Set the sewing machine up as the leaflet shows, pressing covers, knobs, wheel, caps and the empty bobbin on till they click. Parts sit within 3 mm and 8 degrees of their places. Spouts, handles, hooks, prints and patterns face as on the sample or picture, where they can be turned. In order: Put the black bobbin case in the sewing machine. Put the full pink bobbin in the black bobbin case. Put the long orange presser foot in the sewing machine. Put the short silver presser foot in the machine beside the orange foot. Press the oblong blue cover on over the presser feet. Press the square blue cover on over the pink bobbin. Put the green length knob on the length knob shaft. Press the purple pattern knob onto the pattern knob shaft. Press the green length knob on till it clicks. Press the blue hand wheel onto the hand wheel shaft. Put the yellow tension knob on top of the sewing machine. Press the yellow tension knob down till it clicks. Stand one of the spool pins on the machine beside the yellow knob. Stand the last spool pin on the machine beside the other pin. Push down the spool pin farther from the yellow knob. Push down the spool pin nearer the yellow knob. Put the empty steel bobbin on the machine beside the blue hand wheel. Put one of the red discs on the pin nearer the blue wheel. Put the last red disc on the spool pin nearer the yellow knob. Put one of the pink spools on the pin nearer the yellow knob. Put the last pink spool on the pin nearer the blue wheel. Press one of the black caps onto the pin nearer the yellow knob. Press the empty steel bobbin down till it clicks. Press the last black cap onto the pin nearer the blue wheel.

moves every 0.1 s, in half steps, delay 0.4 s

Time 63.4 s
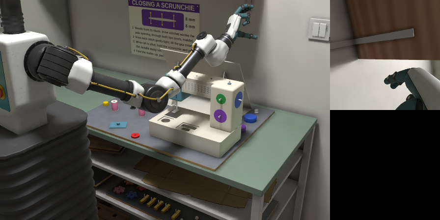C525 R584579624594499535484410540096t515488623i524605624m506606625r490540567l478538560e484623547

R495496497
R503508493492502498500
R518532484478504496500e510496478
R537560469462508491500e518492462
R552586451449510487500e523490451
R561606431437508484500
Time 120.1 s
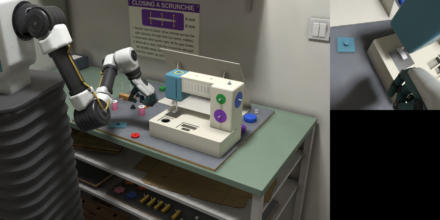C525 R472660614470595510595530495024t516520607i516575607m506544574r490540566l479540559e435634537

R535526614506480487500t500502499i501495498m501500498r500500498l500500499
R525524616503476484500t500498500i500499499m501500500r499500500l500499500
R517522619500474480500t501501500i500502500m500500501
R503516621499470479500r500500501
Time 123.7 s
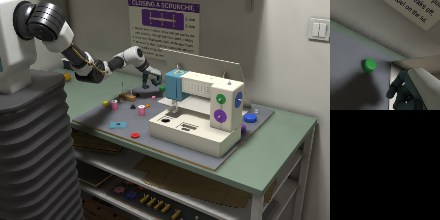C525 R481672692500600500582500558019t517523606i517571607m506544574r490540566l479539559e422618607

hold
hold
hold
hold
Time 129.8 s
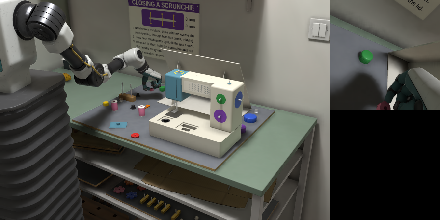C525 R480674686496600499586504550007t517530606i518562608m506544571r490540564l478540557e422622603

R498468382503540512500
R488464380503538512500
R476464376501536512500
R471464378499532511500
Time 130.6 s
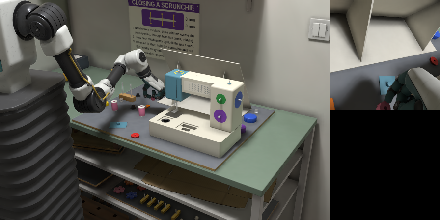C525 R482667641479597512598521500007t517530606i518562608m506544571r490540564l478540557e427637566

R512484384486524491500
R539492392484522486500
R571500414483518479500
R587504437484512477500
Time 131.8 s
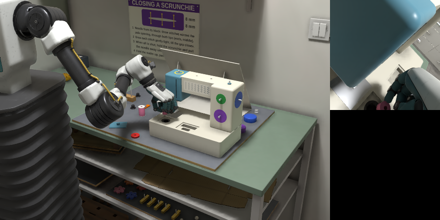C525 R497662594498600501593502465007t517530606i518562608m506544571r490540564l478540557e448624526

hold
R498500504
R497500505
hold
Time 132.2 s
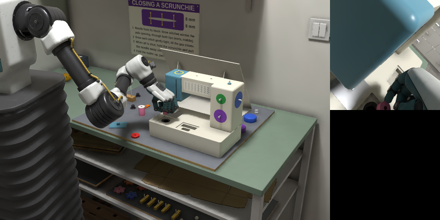C525 R497662594498600501593502465007t517530606i518562608m506544571r490540564l478540557e448624526

hold
hold
hold
hold
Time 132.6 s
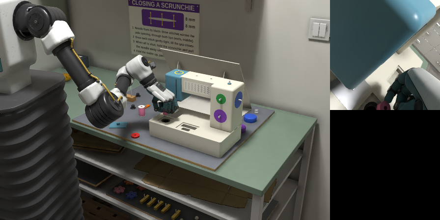C525 R497662594498600501594502465007t517530606i518562608m506544571r490540564l478540557e447624527

hold
hold
hold
hold
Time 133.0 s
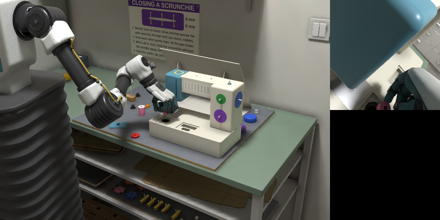C525 R497662595498600501593502465007t517530606i518562608m506544571r490540564l478540557e447624527

hold
hold
hold
hold
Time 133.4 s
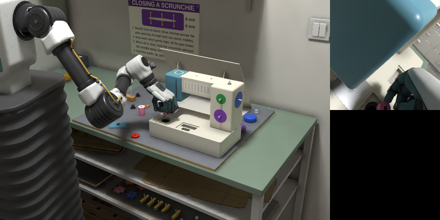C525 R497662595498600501594502465007t517530606i518562608m506544571r490540564l478540557e447624527

hold
hold
hold
hold
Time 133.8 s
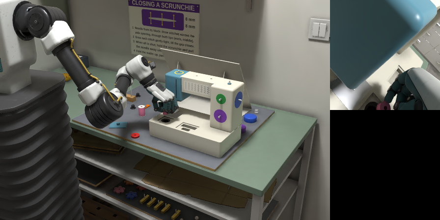C525 R497662595498600501594502465007t517530606i518562608m506544571r490540564l478540557e447624527

hold
R499514502496500498500
R500528500
R499536502496500500500
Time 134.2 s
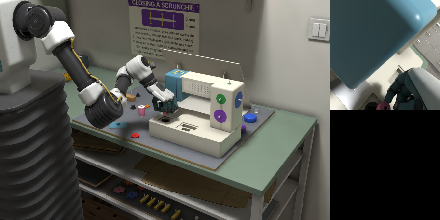C525 R497662595498600501594502465007t517530606i518562608m506544571r490540564l478540557e447624527

R499528502
R499522502498500499500
R498516499i500499500
R497510501
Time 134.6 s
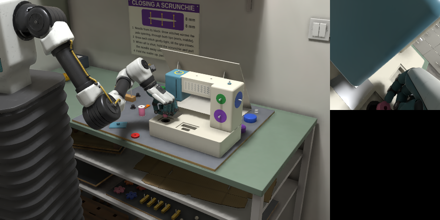C525 R497667594499600499594501465007t517530606i518562608m506544571r490540564l478540557e444627529

Rt500499500i500501500
Rt500496501i500503499
Rt499494501i499505500
Rt500494501i499507500m500500501r500500501l500500501
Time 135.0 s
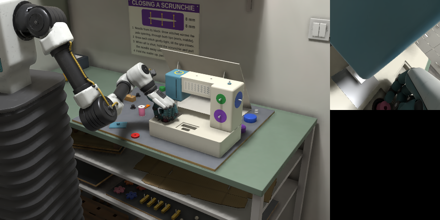C525 R497670594499600499594501465008t517530606i518562608m506544571r490540564l478540557e441629530

Rt500495501i499507500m500500502r500500502
Rt500496500
Ri499504501m500500502l501500501
Rt500497500r500500501
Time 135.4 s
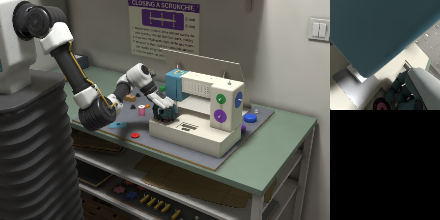C525 R497670594499600499594500465013t517527607i517565607m506544571r490540564l478540557e441629530

Rt500499500i500501501l501499501
Rt500501500m500500499r500500499
R500500500m500500498l500500499
Rr500500498
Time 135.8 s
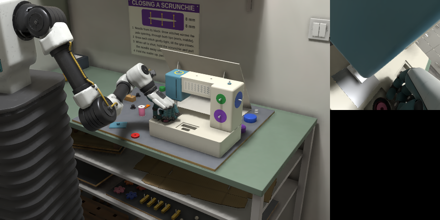C525 R497670595499600499594500465018t517523606i517569607m506544574r490540566l479540559e441629530

Rt500501500i500500501m500500498
Rl500500499
hold
Rt500501500i499500500
hold
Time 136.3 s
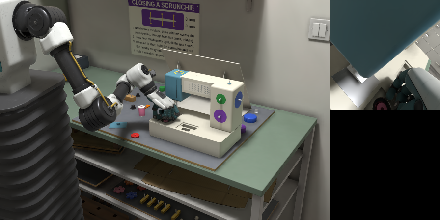C525 R497670594499600499594500465016t517524606i517568607m506544572r490540564l479539558e441629530

hold
Ri500501501
Rm500500501
Rl500500501
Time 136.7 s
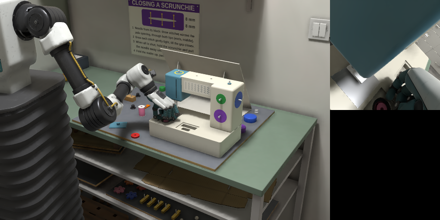C525 R497670594499600499594500465015t517525606i517567607m506544571r490540564l479539557e441629530

Rt500499501m500500503r500500502l500500502
Ri499502501
R499492502
R499474502
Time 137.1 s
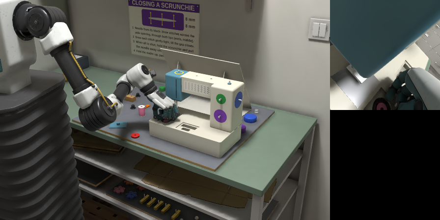C525 R497670594499600499594500465014t517526606i517567607m506544572r490540564l479539557e441629530

R491460505502502501500t501501499i500500501
R474454514506508501500t501504499i501496499m500500499r500500499l501500499
R452464526511514501500t500502500i500498500m500500501r500500501l501500500
R435478545517524501500m500500501
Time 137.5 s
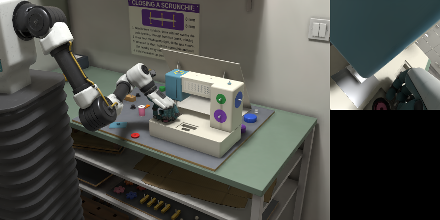C525 R497669594499600499593501465016t517525607i517569608m506543574r490540566l478539559e442629530

R430496564522528504500m500500501r500500501
R435510587521530508500t500499500
R448520602517528510500
R461526612512524512500
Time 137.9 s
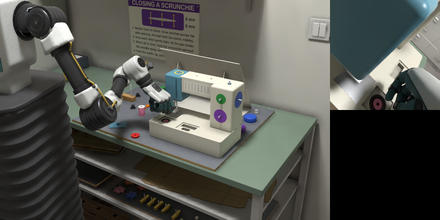C525 R492663597499600504591503459012t517528606i517566608m506543574r490540566l479539559e441629531

R473528615508518511500
R483528618502512510500
R486524619498508508500
R492520620494506504500
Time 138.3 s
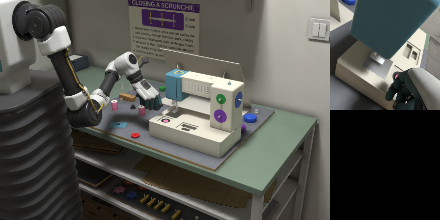C525 R479666617495598518580515442013t517527606i517567608m506543575r490540566l479539559e423639556

R498514614489504499500
R500510604486502496500
R499506592483500494500
R491500580481498489500
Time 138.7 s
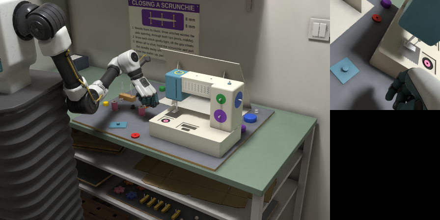C525 R477671637491598518576519437013t517527606i517567608m506543575r490540566l479539559e420637575

R484496568482496487500
R475496553485496489500
R477496536491496491500
R484496519
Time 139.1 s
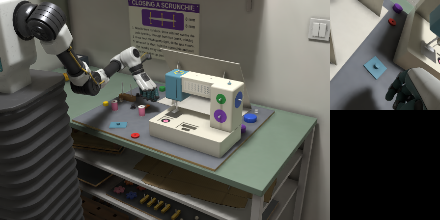C525 R477673656493599509575511435013t517527606i517567608m506543575r490540566l479539559e419627597

hold
hold
hold
hold
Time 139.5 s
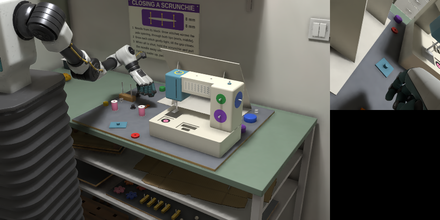C525 R474673665500600499577499436013t517527606i517567608m506543575r490540566l479539559e418617610

hold
R497496496
R496496494
hold
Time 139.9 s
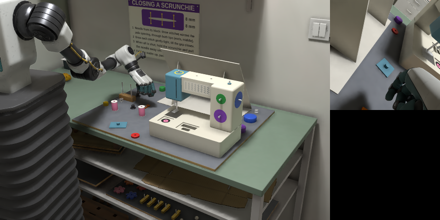C525 R474673666500600500577499436013t517527606i517567608m506543575r490540566l479539559e417616611

hold
R498496499
hold
hold
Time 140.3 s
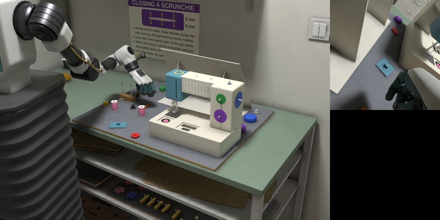C525 R474673665500600500577499436013t517527606i517567608m506543575r490540566l479539559e417617610

hold
hold
hold
hold
hold
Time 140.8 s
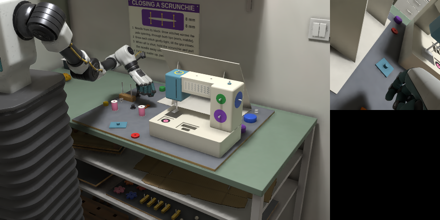C525 R474673665500600500577499436013t517527606i517567608m506543575r490540566l479539559e417617610

hold
hold
hold
hold
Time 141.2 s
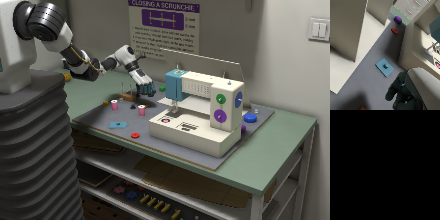C525 R474673665500600500577499436013t517527606i517567608m506543575r490540566l479539559e417617610

hold
hold
hold
hold
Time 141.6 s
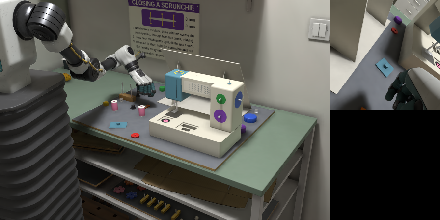C525 R474673665500600500577499436013t517527606i517567608m506543575r490540566l479539559e417617610

hold
hold
hold
hold
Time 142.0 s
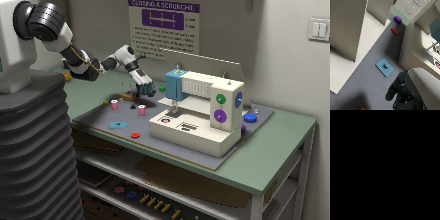C525 R474673665500600500577499436013t517527606i517567608m506543575r490540566l479539559e417617610

hold
hold
hold
hold
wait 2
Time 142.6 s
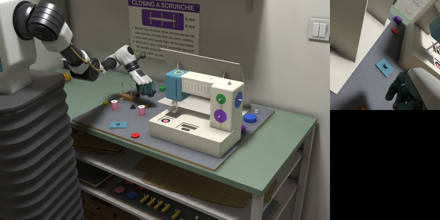C525 R474673665500600500577499436013t517527606i517567608m506543575r490540566l479539559e417617610

hold
hold
hold
hold
